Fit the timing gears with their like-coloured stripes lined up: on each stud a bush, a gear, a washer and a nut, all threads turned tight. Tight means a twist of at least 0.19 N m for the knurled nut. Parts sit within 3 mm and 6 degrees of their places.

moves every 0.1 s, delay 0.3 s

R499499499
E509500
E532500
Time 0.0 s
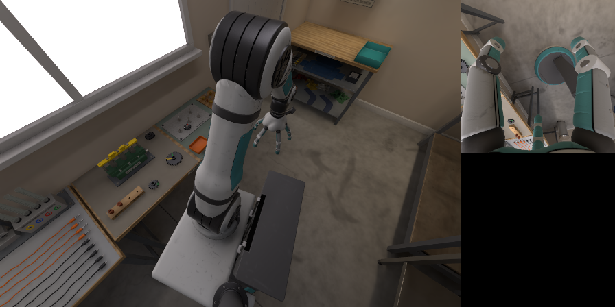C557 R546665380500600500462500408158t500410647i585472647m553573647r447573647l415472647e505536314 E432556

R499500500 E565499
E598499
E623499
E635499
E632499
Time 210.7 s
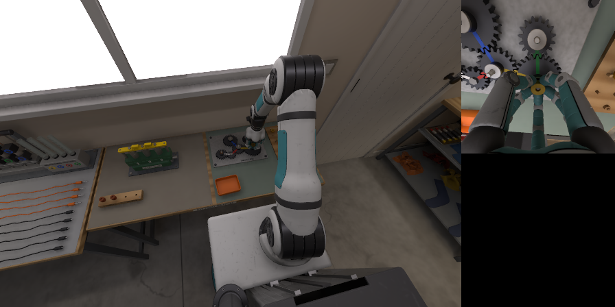C556 R532703398500600500569500427020t500481646i518494647m511514646r491514647l483495646e534559335 E488556

R500499500500515500500t500513493i482504490m489486490r509484489l518502490
hold
hold
R500499500500501500500t500510495i485503493m492489493r507487492l514502493
Rt500504498i494501497m497496497r503495497l506501497
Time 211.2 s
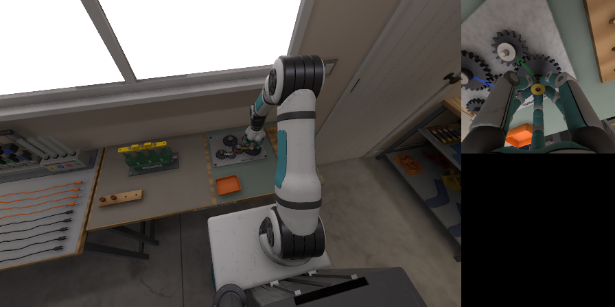C556 R531703398500600500528500404019t500481646i518494647m510514646r490513646l483494646e534560335 E488556

R500499500500495501500t500499500i500499500m501500500r500501500l499500500
R500499500501485501500
R500499500501470500500t500499500i500499500m501500500r500500499
R500499499500456500500t500499500i501499500r500500499l500500499
R500499499500451500500t500497499i502499499m501501499r499502499l498499499
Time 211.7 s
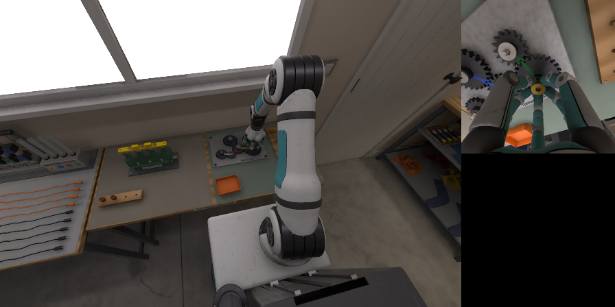C556 R531703398500600500537500407023t500479647i520494647m511516647r489515647l482494647e534560335 E488556

R501499500500450500500t500497500i503499499m502502499r498503500l496499500
R501499499500450500500t500498500m502502499r498503500
R501499499500450500500r499502500
R500499499500450500500r499502500
R500499499500450500500m501501500l499499500
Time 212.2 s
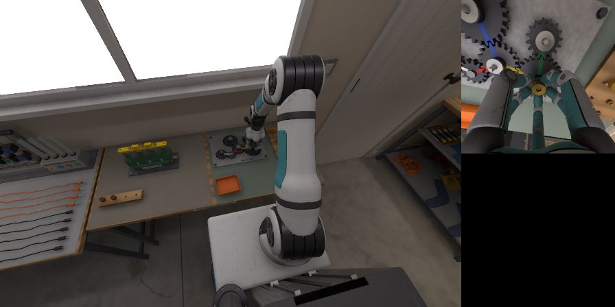C556 R531703398500600500596500472029t500477646i522493646m513518646r487518647l479493646e534560335 E488556

R501500499500450500500t500499500r499501500
R501500499500450500500
R501499499500450500500
R501499499500450500500
R501499499500450500500
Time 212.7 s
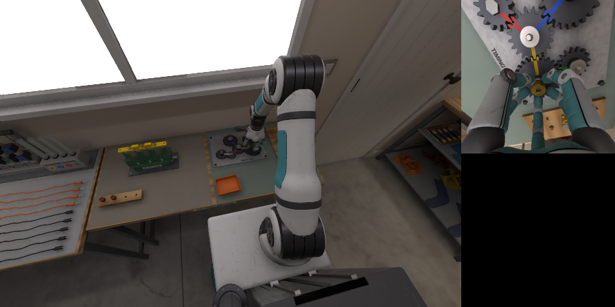C556 R531703398500600500578500563032t500476646i523492646m514520646r486519646l478492646e534560335 E488556

R500499499500450500500
R500499499500450500500l499500500
R501499499500450500500
R501499500500450500500
R501499500500450499500
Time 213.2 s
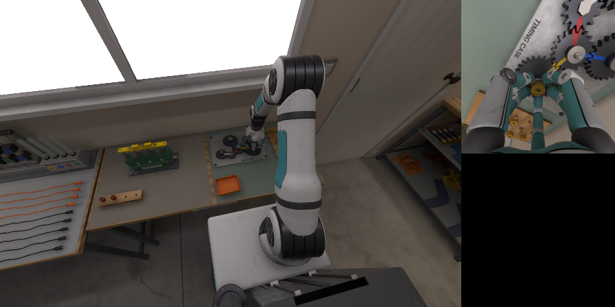C556 R531703398500600500493500600033t500476646i523492646m515520646r486520646l477492646e534559335 E488556

R500499499500450499500
R500499499500450500500
R501499499500450500500
R501500499500450500500
R501500499500450500500
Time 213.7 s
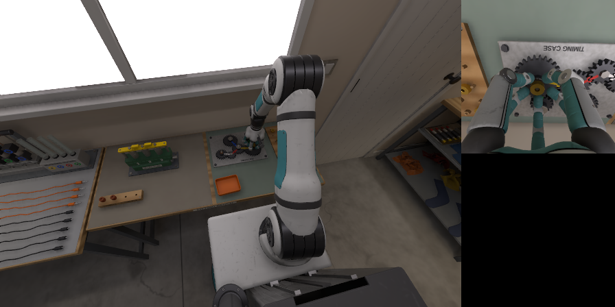C556 R531702398500600500414500551033t500476646i523492646m515520646r486520646l477492646e534560335 E488556

R501499499500451500500
R500499499500457500500
R500499499500465500500
R501499499500479500500
hold
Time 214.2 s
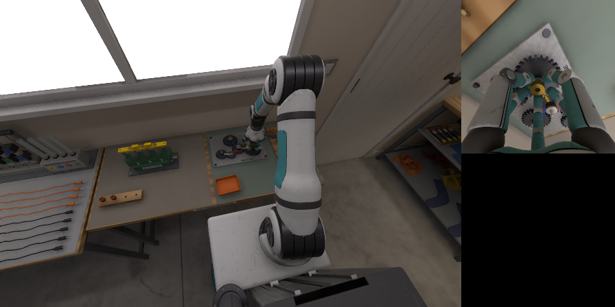C556 R531703398500600500407500463033t500476646i523492646m515520646r486520646l477492646e534560335 E488556

hold
hold
R500499500500501500500t500503500i497501500m498498500r502497500l502501500
R500499500500503500500t500504500i496501500m497497500r503496500l504501500
R500499499500509500500t500504500i496501500
R501499499500516500500t500504500i495501500m498497500r503496500l504501500
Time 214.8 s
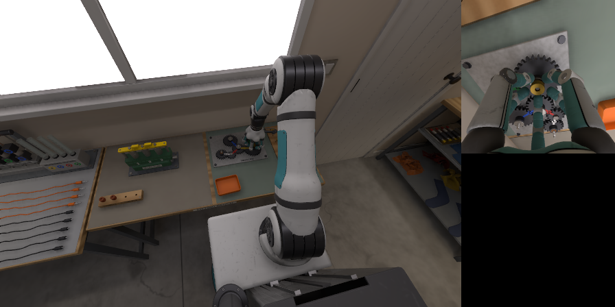C556 R531703398500600500415500447033t500476646i523492646m515520646r486520646l477492646e534560335 E488556

R501499499500529500500t500499500i495502500m498496500r503496500l504501500
R501499499500542500500t500499500i500501500m498496500r503496500l504502500
R500499499501547500500m497496500r500499499l499500500
R500500499501548500500t500505498i494503496m497497497r503494496l505502497
R501500499500549500500t500511496i485505493m492491493r508488492l513504493
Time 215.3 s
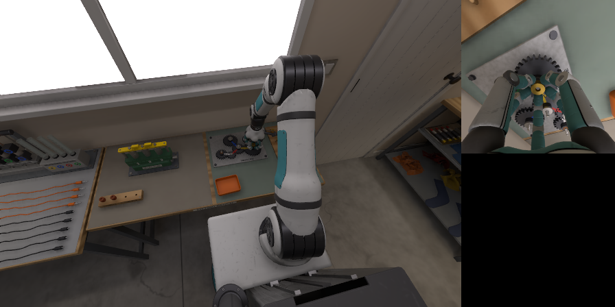C556 R531702398500600500402500480024t500479647i519493647m512515647r490516647l481494647e534560335 E488556

R502499499500549501500t500516492i479507488m489486488r512482488l521505488
R501499499500548501500t500515492i480506488m489485489r512482487l522505487
R501499499500548500500i480506488r512481487
R501499499500548500500l521503488
R501499498500548500500r511481487
